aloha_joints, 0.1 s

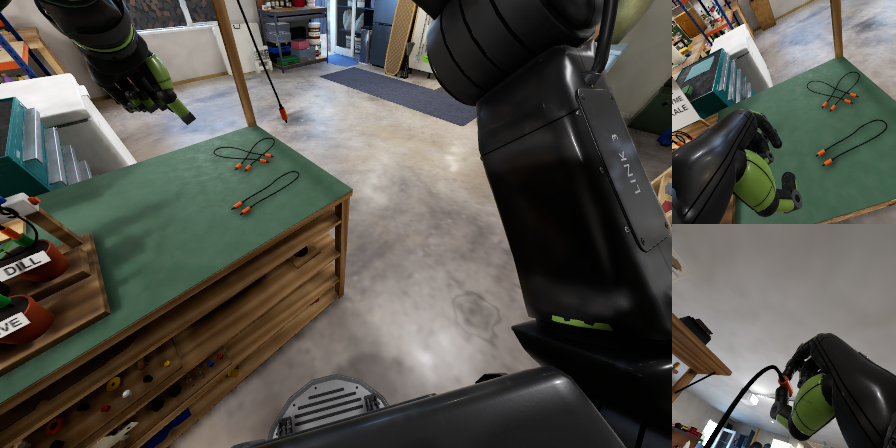R joints 124 -1 -76 42 -4 -42 79, 658 2 734, 100 0 0, 0 0 100, 2, tips 18 34 106, 18 57 107, 7 45 62, -10 43 56, -22 42 51. L joints 132 35 -103 96 86 -88 97, 531 158 329, 15 -20 -97, -82 -58 -1, 20, tips 17 -22 107, 17 -72 107, 6 -43 74, -10 -40 66, -21 -39 59. Torso joints 374. Base. Camera 99 -14 491, 65 -14 -74, -21 -98 0
[2.298, 0.613, -1.793, 1.672, 1.497, -1.541, 1.694, 0.21, 0.017, -0.022, 0.107, 0.017, -0.072, 0.107, 0.006, -0.043, 0.074, -0.010, -0.040, 0.066, -0.021, -0.039, 0.059, 2.172, -0.017, -1.321, 0.731, -0.074, -0.738, 1.372, 0.02, 0.018, 0.034, 0.106, 0.018, 0.057, 0.107, 0.007, 0.045, 0.062, -0.010, 0.043, 0.056, -0.022, 0.042, 0.051, 0.374, 0.000, 0.000, 0.000]

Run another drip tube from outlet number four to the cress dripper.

[2.249, 0.692, -1.783, 1.810, 1.401, -1.426, 1.884, 0.21, 0.017, -0.022, 0.106, 0.017, -0.072, 0.107, 0.006, -0.044, 0.074, -0.010, -0.040, 0.065, -0.021, -0.039, 0.059, 2.172, -0.016, -1.321, 0.733, -0.073, -0.739, 1.371, 0.00, 0.019, 0.040, 0.104, 0.019, 0.050, 0.103, 0.007, 0.045, 0.062, -0.010, 0.043, 0.056, -0.022, 0.042, 0.051, 0.374, 0.000, 0.000, 0.000]
